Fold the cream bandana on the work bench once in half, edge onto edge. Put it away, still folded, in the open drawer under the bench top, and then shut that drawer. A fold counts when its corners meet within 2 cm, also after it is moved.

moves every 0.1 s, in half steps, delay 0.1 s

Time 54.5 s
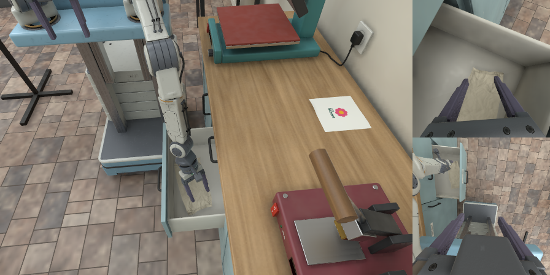C552 R406590408500600500400500492080e359500458 L489727354520594472416502447050e468599397

L463448501512544503490
L463450501512544503500
L465452500510544502490
L463454501510544502500
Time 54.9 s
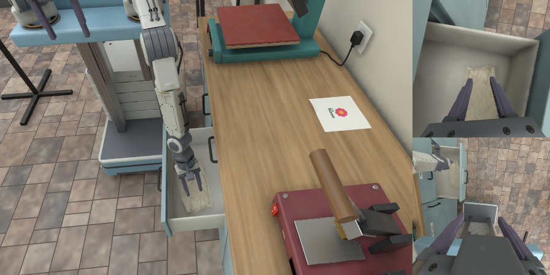C552 R406590408500600500400500492080e359500458 L484719354513596474406504467030e468590396

L463454501510546502490
L463456501510546502500
L462458499509546500490
L462462499509546500500
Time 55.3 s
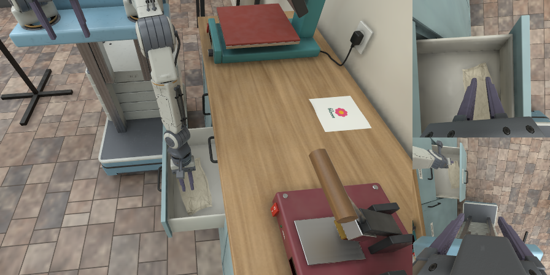C552 R406590408500600500400500492080e359500458 L478713354506597477400504491010e467582395

L464464498506548499490
L462466499508548499500
L464466498506548499500
L462468499506548499500
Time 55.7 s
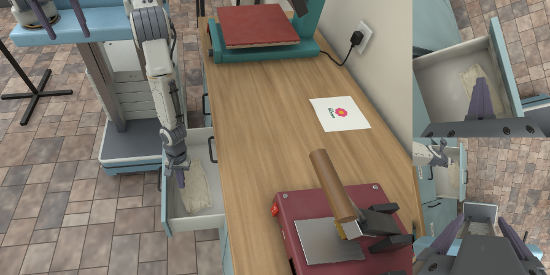C552 R406590408500600500400500492080e359500458 L472707354501598479401504516000e465577395

L464470498506548499500
L462474497506548499500
L463476496507550497500
L462478497507550497500
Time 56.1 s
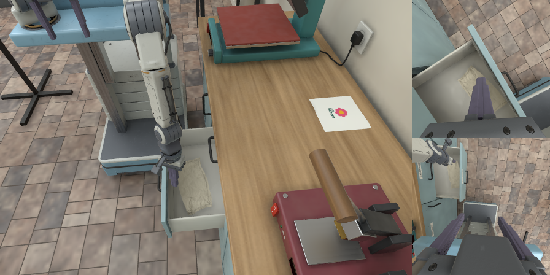C552 R406590408500600500400500492080e359500458 L467703354497598483409504541000e462573394

L462478497507550497500
L461480495506550498500
L463482494506550498500
L462486497505552496500
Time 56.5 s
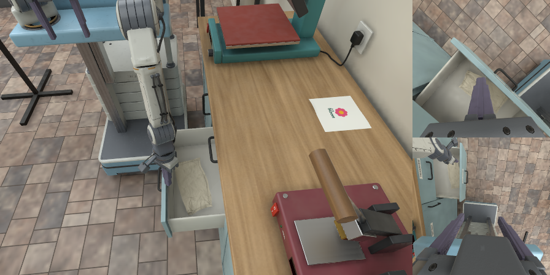C552 R406590408500600500400500492080e359500458 L461700353494599487423504563000e458571394

L462488497507552495500
L462490497507552495500
L461490495507552495500
L461492495506552493500
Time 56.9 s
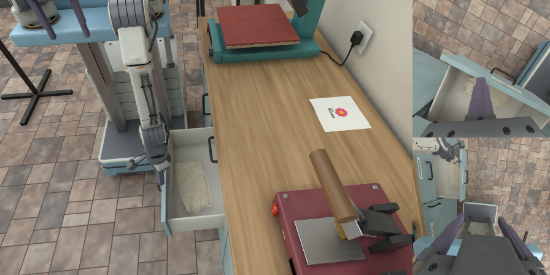C552 R406590408500600500400500492080e359500458 L455698352494600492443503582000e454571393

L461494495506552493500
L461496495506552493500
L461500495506554493500
L461502495508554492500
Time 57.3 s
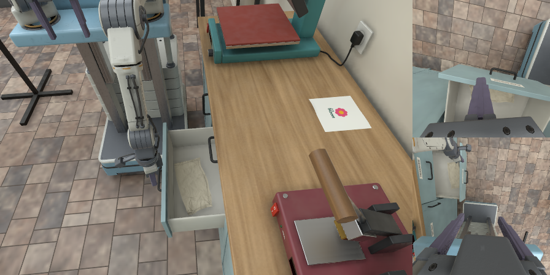C552 R406590408500600500400500492080e359500458 L449698352496600497468502595000e449571393

L463510494507552491500
L474546496505538491500
L488586498502522490500
L512616502502508488500
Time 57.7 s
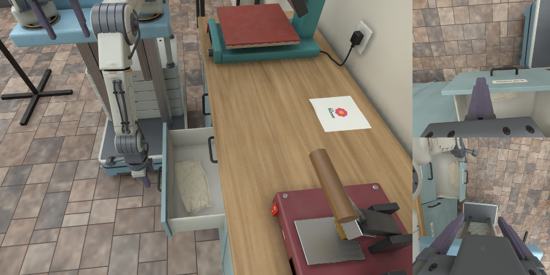C552 R406590408500600500400500492080e359500458 L445703351501600500490500599000e444578392

L532620504502502484500
L564590507501500473500
L594556510502500464500
L618526512503500457500
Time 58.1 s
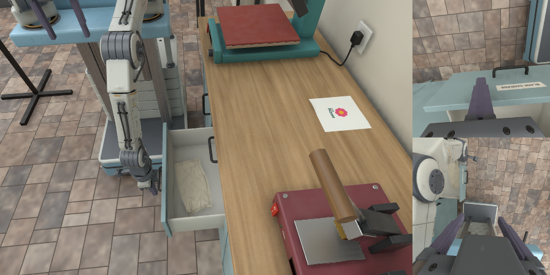C552 R406590408500600500400500492080e359500458 L452718352512599502491500600000e444594393

L634510512504500453500
L648508514505500450500
L655506516504500448500
L657504515504500448500
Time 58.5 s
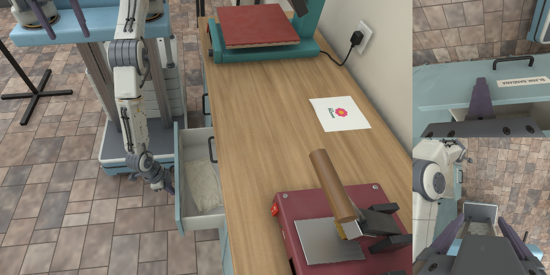C552 R406590408500600500400500492080e359500458 L471719353535594503491500600000e447600394

L658502517503500446500
L658502517506500447500
L651500517504500448500
L631498515504500459500
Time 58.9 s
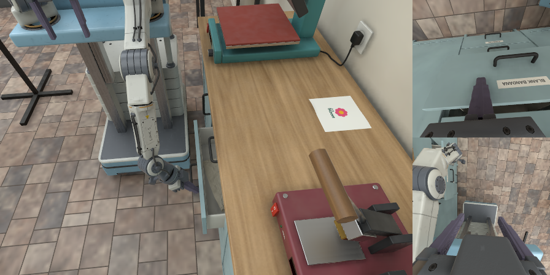C552 R406590408500600500400500492080e359500458 L493720355558581505492500600000e452610397

L606498513503500472500
L583496510
L565496509501498493500
L546496506
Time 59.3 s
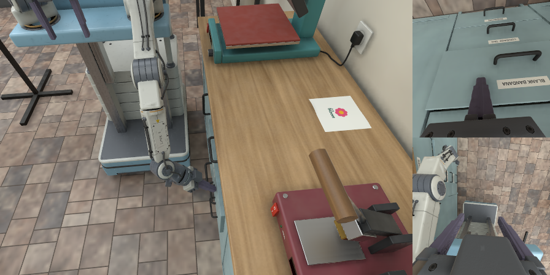C552 R406590408500600500400500492080e359500458 L507720357567574505492500600000e456617401

hold
hold
L512496503
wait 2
L476488500501500502524
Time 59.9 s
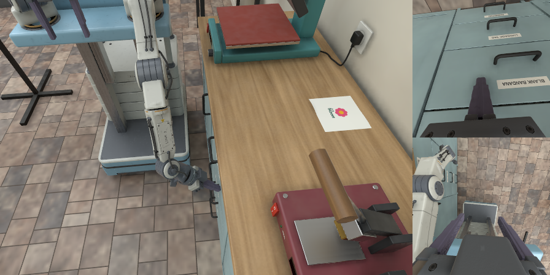C552 R406590408500600500400500492080e359500458 L509720357567574506491500600000e457617401

L442480497499500507540
L405466493499500513540
L387454490500500520540
L385434491500500524537
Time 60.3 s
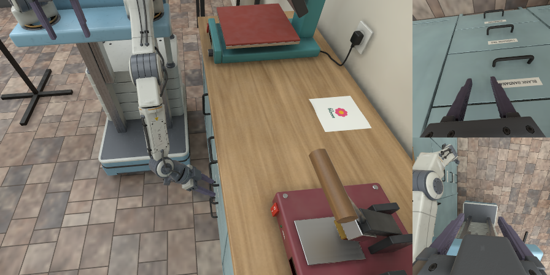C552 R406590408500600500400500492080e359500458 L499716356563577505491500600072e453608396

L392422492499498527500
L420436496498498520500
L452458499499498513500
hold
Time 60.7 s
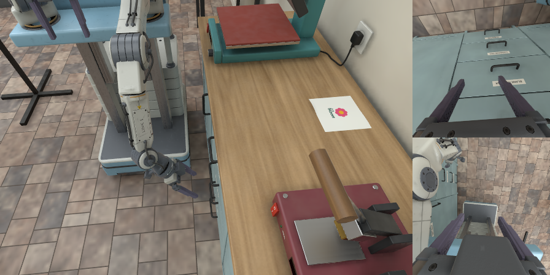C552 R406590408500600500400500492080e359500458 L485706355554584505491500600080e448591392

hold
hold
hold
hold
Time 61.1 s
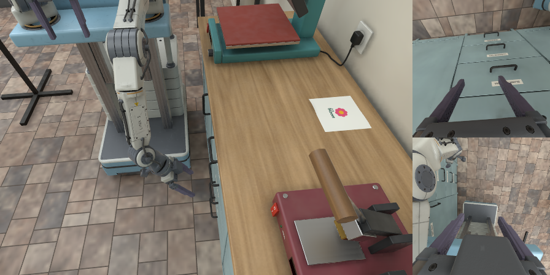C552 R406590408500600500400500492080e359500458 L484705355553585505491500600080e448590392

hold
hold
hold
hold
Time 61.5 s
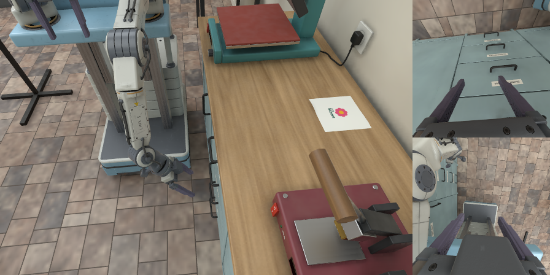C552 R406590408500600500400500492080e359500458 L484705355553585505491500600080e448590392

hold
hold
hold
hold
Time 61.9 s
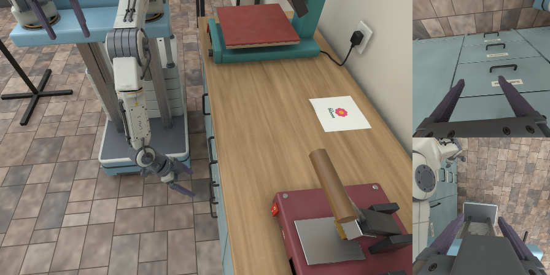C552 R406590408500600500400500492080e359500458 L484705355553585505491500600080e448590392

done
